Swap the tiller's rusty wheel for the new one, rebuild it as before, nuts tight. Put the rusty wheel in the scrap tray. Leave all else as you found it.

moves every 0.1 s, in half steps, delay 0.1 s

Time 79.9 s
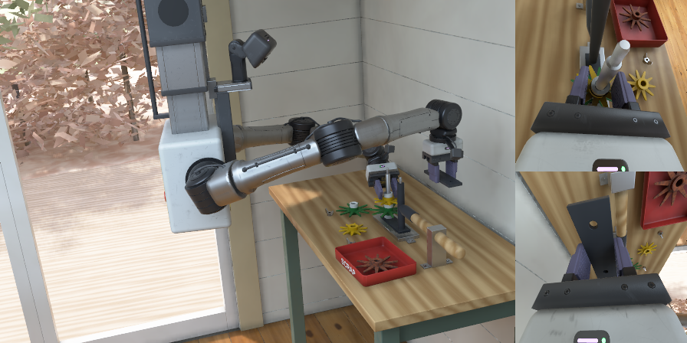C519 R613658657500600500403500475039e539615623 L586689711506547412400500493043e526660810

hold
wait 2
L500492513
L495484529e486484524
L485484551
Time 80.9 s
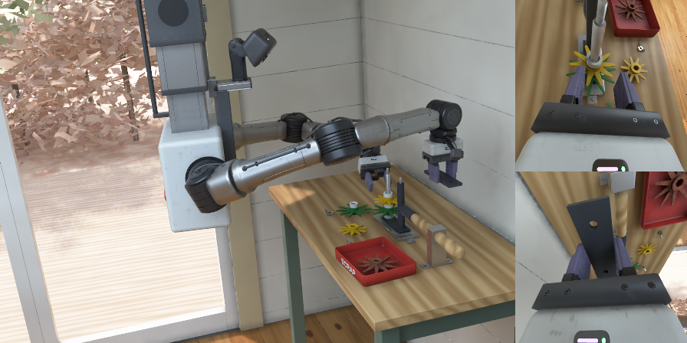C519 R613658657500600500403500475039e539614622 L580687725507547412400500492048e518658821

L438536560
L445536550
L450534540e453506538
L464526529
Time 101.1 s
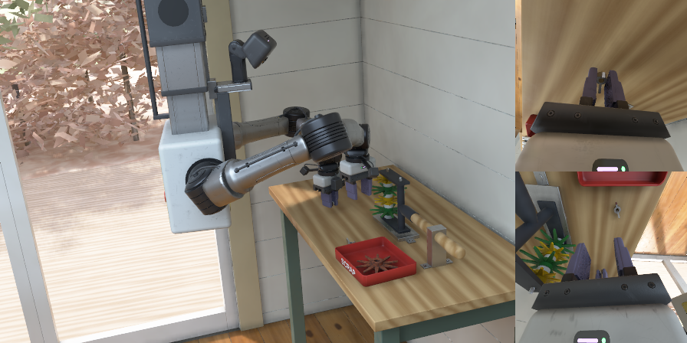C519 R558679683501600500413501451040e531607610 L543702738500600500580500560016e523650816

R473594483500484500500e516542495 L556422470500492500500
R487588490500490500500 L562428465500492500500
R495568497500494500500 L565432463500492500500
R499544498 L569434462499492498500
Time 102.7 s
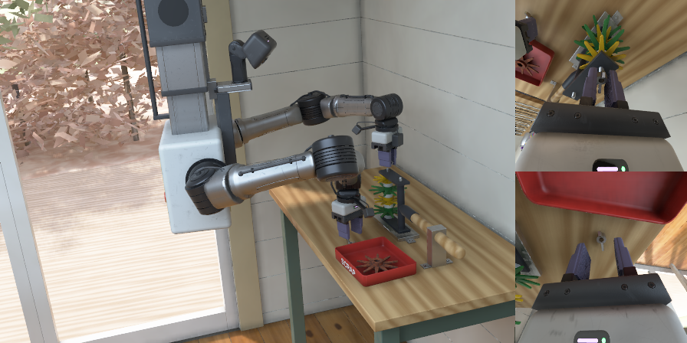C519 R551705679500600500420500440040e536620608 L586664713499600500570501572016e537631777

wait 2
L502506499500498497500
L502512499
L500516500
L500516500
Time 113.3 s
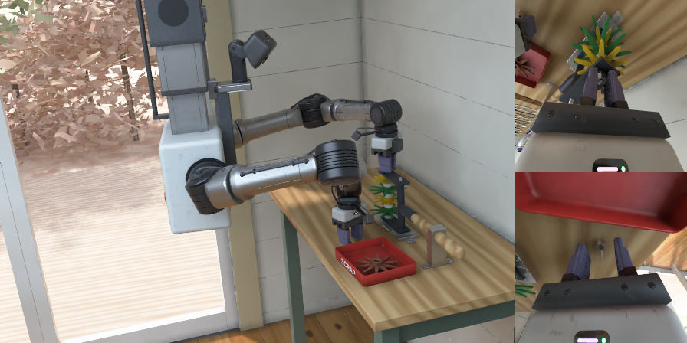C519 R551710679500600500419500441040e537623609 L586669713501600500574500568015e537634778

L500500500500582500500
R500500500 L500500500500582500500
L501500502500582500500e502502499
L501500502500568500500
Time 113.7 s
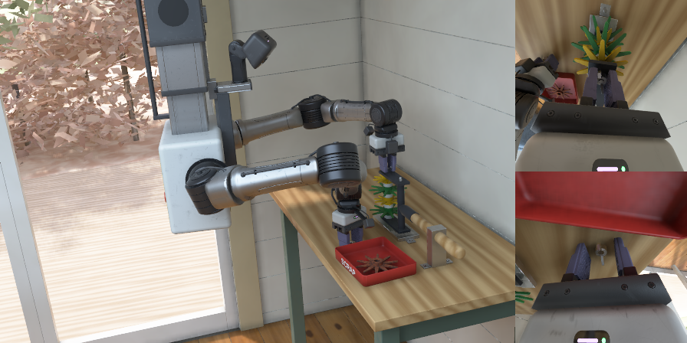C519 R551713679500600500419500441040e538625610 L586669713500600500599500514015e537634778

L501500502500552500500
L501500502500534500500
hold
hold
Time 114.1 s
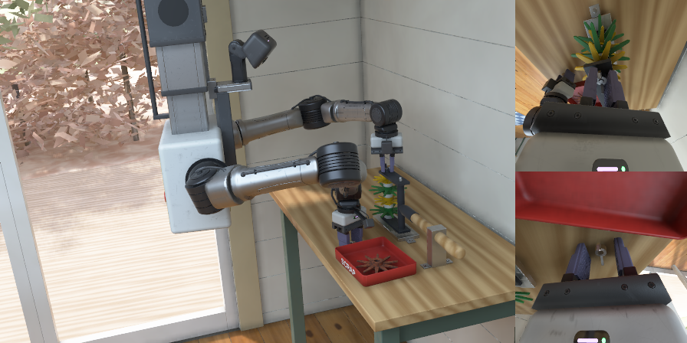C519 R551713679500600500419500441040e538624610 L586669713500600500598500480015e538635778

R500500500500500500460 L501500502500508500525
hold
hold
hold
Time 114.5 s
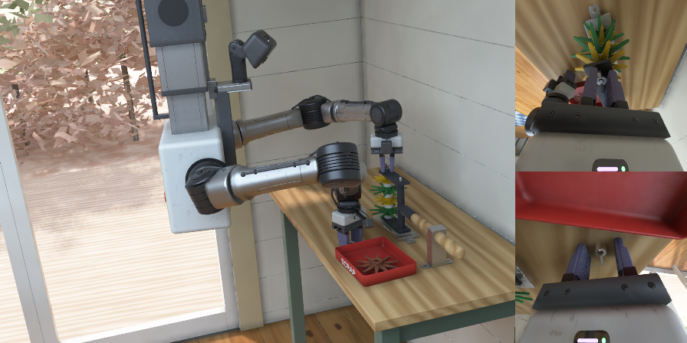C519 R551713679500600500419500441040e538625610 L586669713500600500598500479019e538635778

hold
hold
hold
hold
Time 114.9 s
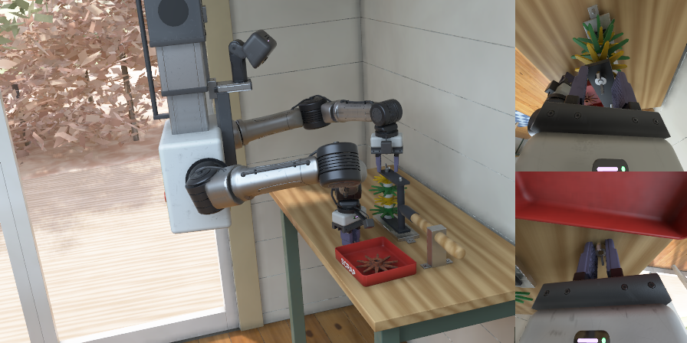C519 R551713679500600500419500441016e538625610 L586669714500600500597500476040e538635778

hold
hold
R501484502 L502482506500496500500
R503466500500498500500e492476499 L504464517500490500540
R508442501500496500500e486462496 L510456544502476499500
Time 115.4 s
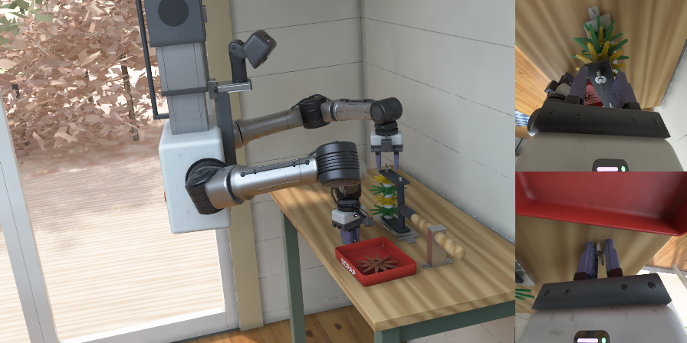C519 R551710679500600500419500441016e538624610 L586666715500600500598500478040e537634778

R513424503500496500500 L515454570500460500500
R525410508500494500500 L520454589500450500500e483472549
R538404513500492500500 L523460595500444500500e482472548
R551406518500492500500 L523464595500444500500
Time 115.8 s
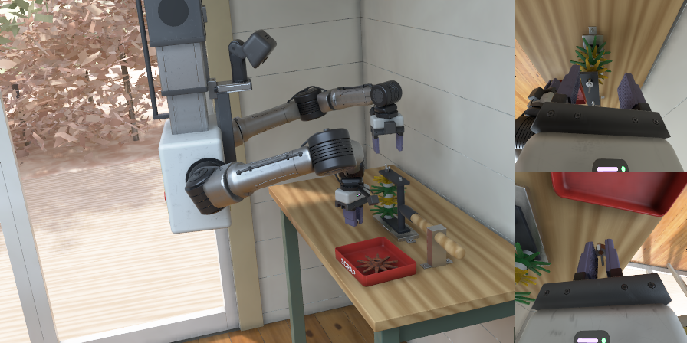C519 R555693680500600500422500438016e534615608 L590657730500600500600500510066e535629786

R560414521500492500500 L523468592500450500500
R571422525500490500500 L518474576500464500500
R578428527500490500500e510482544 L513484554500478500500
R583436526500492500500 L507492528500488500500
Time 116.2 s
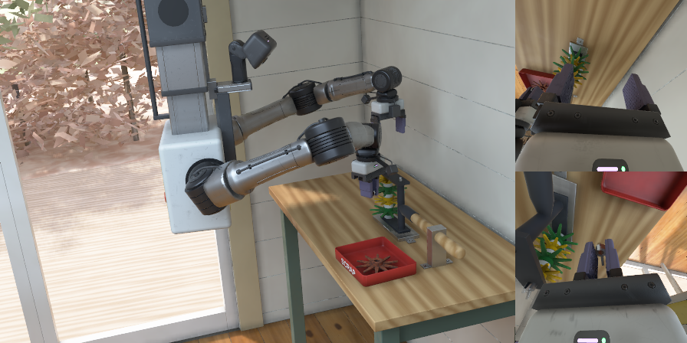C519 R569674685500600500426500432016e533610612 L594650748500600500591500541080e531625795

R583442526499494498500
R580456525499494498500
R570470523499494498500
R545498515
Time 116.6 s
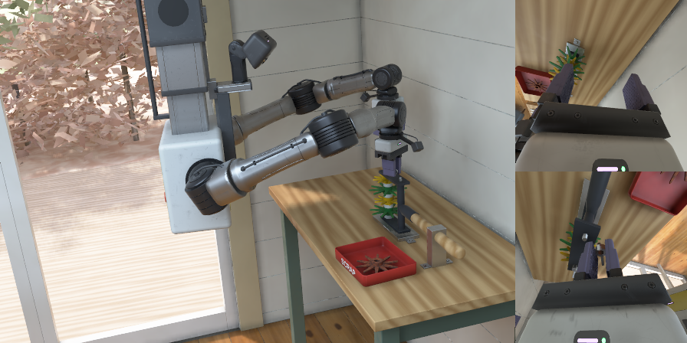C519 R587663690500600500430500429016e537609624 L595650751500600500590500545080e531625797

R522518508
R508518501
hold
L500500500
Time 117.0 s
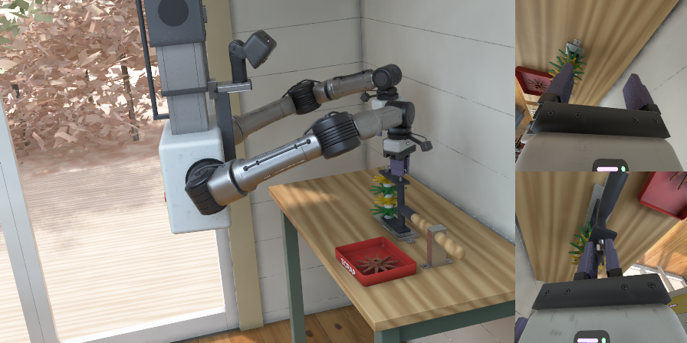C519 R592665692500600500431500428016e539612629 L595650751500600500590500544080e531625796

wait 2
R500506500
R500512500
R499516498
R499514498
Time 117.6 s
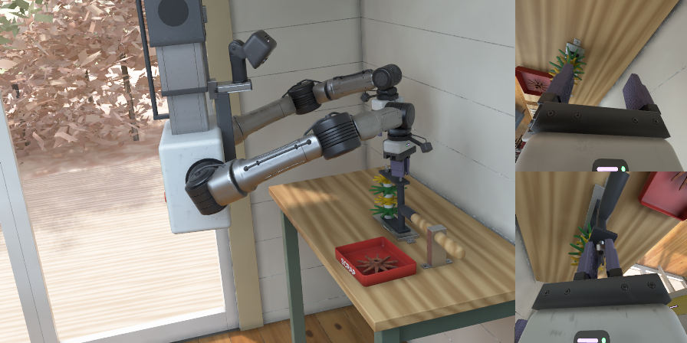C519 R592666692500600500431500428016e540612629 L595650751500600500590500544080e531625797

R500508500
R500504500501500502500
hold
hold
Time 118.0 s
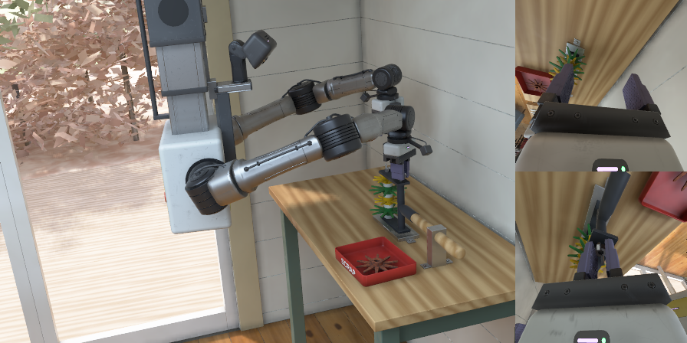C519 R591668692500600500431500428016e540613629 L595650751500600500590500544080e531625797

R500502500500534500500e495488504
R500502500500568500500
R500502500500574500500
R500502500500564500524
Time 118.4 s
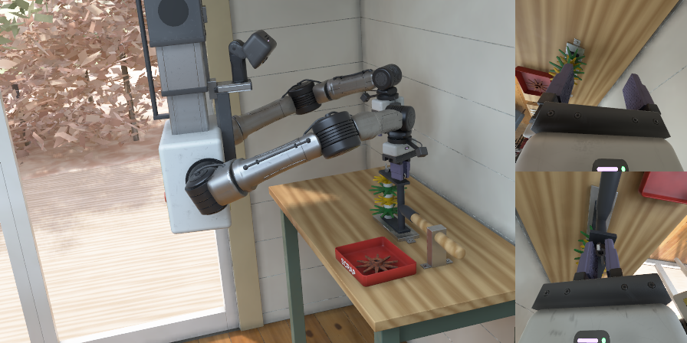C519 R591668692500600500415500447016e539611630 L595650751500600500590500544080e531625797

R500502500500538500500
hold
hold
hold
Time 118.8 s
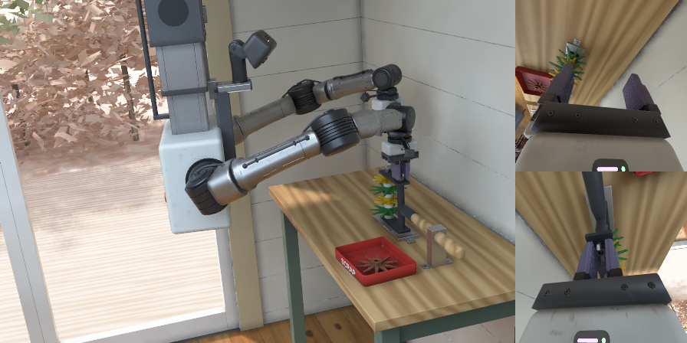C519 R592668692500600500403500476016e539610630 L595650751500600500590500544080e531625797

hold
hold
hold
R499500498
R498498491
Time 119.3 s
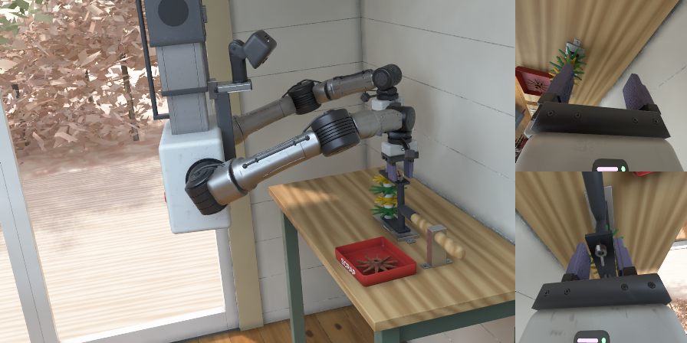C519 R591668692500600500403500475040e539610630 L595650751500600500590500544080e531625797

R499498483
R500498472500498500500
R497500464500494500500
R487500464500494500500e488490466
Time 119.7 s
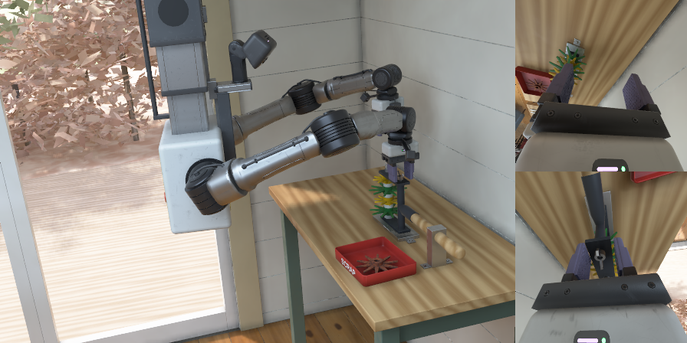C519 R591668688500600500403500474040e538610627 L595650751500600500590500544080e531625797

R475500472500494500500
R466500486500492500500
R463502499500492500500
R466500522500494500500
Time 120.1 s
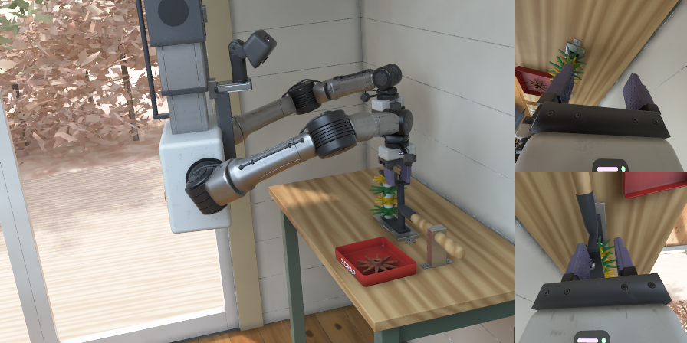C519 R587668682500600500405500470040e535608620 L595650751500600500590500544080e531625797

R473500543498494501500
R478500556498492501500
R483502558501492502500
R501502543501494502500
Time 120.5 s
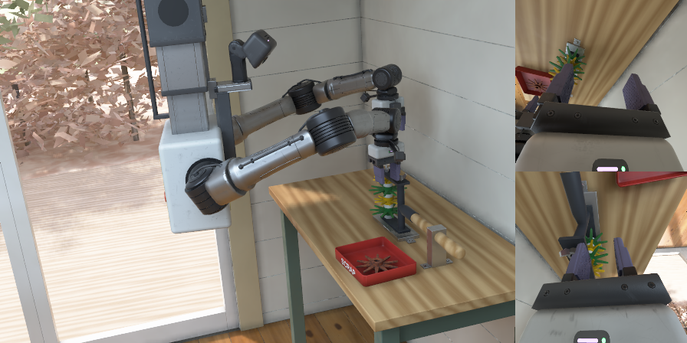C519 R581668690500600500406500465040e536606623 L595650750500600500590500544080e531625797

R521500529500494500500
R534500516502492499500e509508527
R539500504502492499500
R538500480500492500500
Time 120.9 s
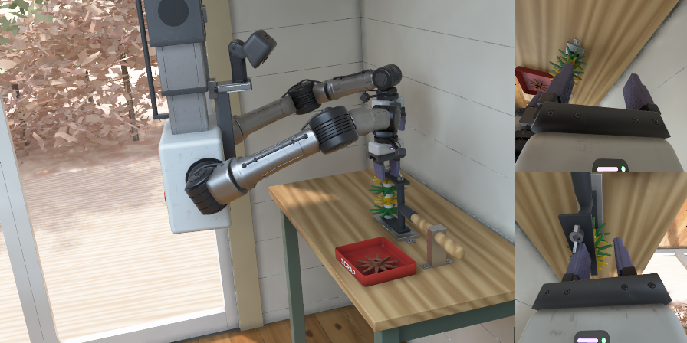C519 R584668697500600500408500460040e538608630 L595650750500600500590500544080e531625797

R532500456500494500500
R529500443500494500500
R525500441500494500500
R505500452500494500500
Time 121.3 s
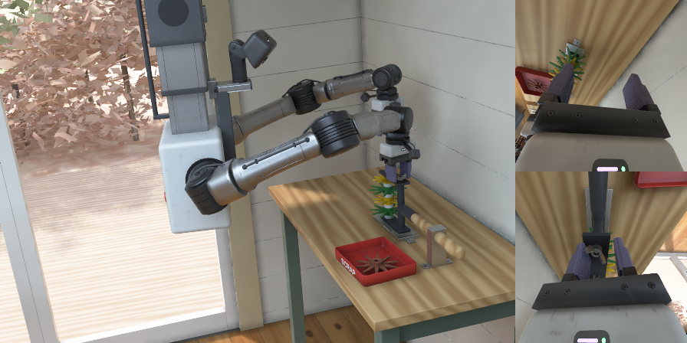C519 R591668689500600500411500455040e539611627 L595650751500600500590500544080e530625797

R482500465499492498500
R470500478499492498500
R464500491500494500500e485484476
R462500513500494500500
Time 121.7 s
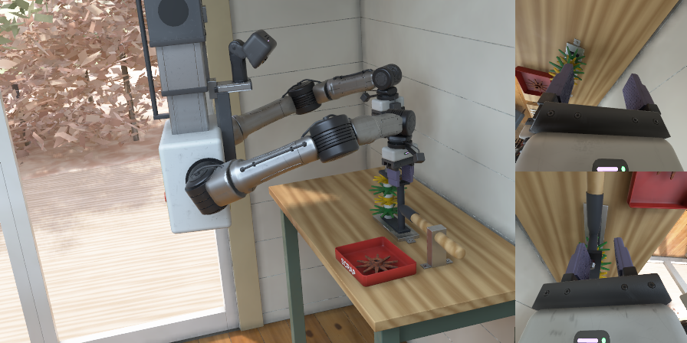C519 R589668682500600500413500450040e537611619 L595650751500600500590500544080e531625797

R463500537498494501500
R466500550500492503500
R473500553501492502500
R494502543500494500500
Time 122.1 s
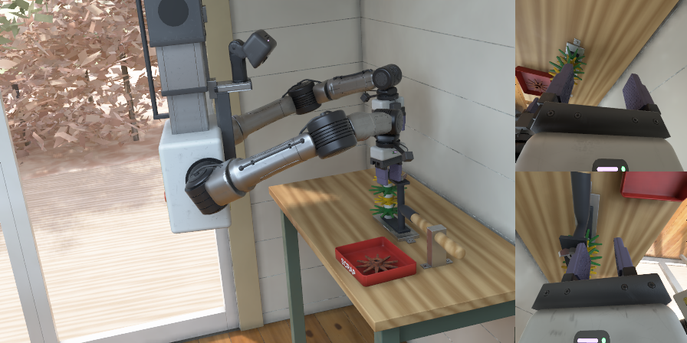C519 R581668688500600500416500446040e536608621 L595650751500600500590500544080e531625797

R515500534500494500500
R529500523500492500500
R537500511502492499500
R541500487502492499500
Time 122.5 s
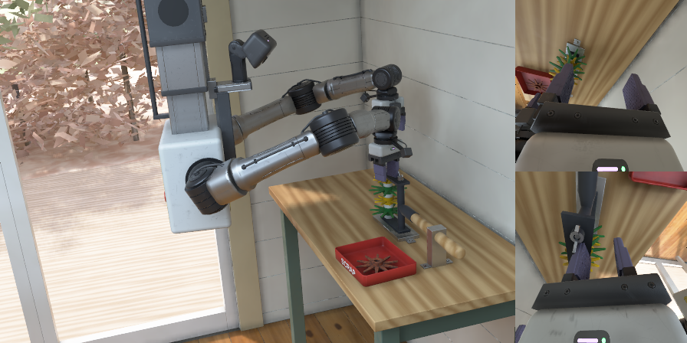C519 R583668695500600500419499442040e538609628 L595650750500600500590500544080e531625797

R541500464500494500500
R538500451500494500500
R535500448500494500500e498508478
R515500455500494500500e491498473
